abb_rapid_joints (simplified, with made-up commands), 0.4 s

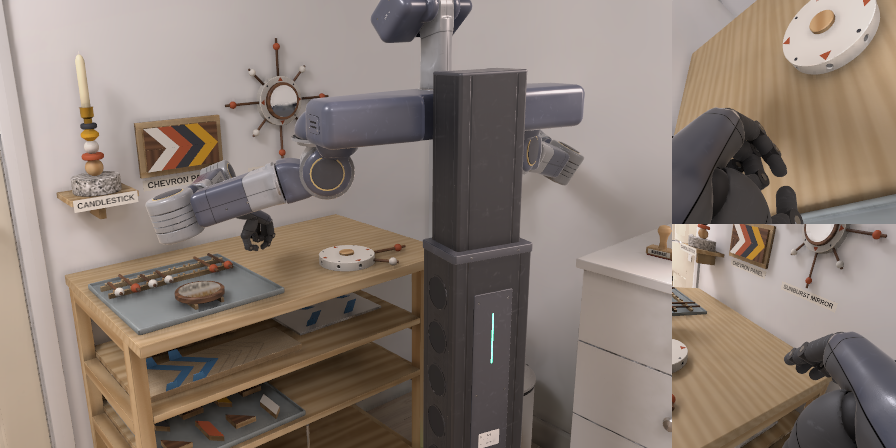R joints 58 77 -64 37 129 -96 -60, 545 -374 183, -7 59 -80, 64 64 42, 96, tips 15 -12 123, 21 106 124, 4 106 125, -13 107 122, -28 104 102. L joints 71 76 -90 95 96 -62 -41, 471 256 66, 2 5 -100, -51 86 3, 2, tips 18 -35 106, 18 -60 108, 6 -43 74, -10 -40 66, -22 -39 59. Torso joints 541. Base. Camera -1068 642 580, 90 -35 -27, -37 -93 -3
T_ROB_R: MoveAbsJ [58.1,76.8,-63.8,37.2,128.6,-95.6,-60.3], v10, fine, tool0;
T_ROB_R: g_MoveTo 96.0;
T_ROB_R: Set_thumb [14.9,-12.0,123.1];
T_ROB_R: Set_index [21.1,105.7,124.2];
T_ROB_R: Set_middle [4.0,106.3,125.3];
T_ROB_R: Set_ring [-12.5,106.7,121.6];
T_ROB_R: Set_little [-28.1,104.4,102.2];
T_ROB_L: MoveAbsJ [71.2,75.5,-90.1,95.4,96.0,-62.0,-41.1], v10, fine, tool0;
T_ROB_L: g_MoveTo 1.9;
T_ROB_L: Set_thumb [17.7,-34.5,106.0];
T_ROB_L: Set_index [18.3,-59.9,108.3];
T_ROB_L: Set_middle [6.0,-43.0,74.1];
T_ROB_L: Set_ring [-9.9,-40.2,65.9];
T_ROB_L: Set_little [-21.7,-39.4,59.3];
Set_torso [540.8];
Set_base [0.0,0.0,0.0];

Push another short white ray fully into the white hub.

T_ROB_L: MoveAbsJ [72.1,75.7,-85.0,75.2,104.6,-73.2,-70.7], v300, fine, tool0;
T_ROB_L: g_MoveTo 1.8;
T_ROB_L: Set_thumb [17.7,-34.6,106.0];
T_ROB_L: Set_index [17.6,-59.8,108.1];
T_ROB_L: Set_middle [6.0,-43.1,74.4];
T_ROB_L: Set_ring [-9.9,-40.3,65.5];
T_ROB_L: Set_little [-21.5,-39.4,59.3];
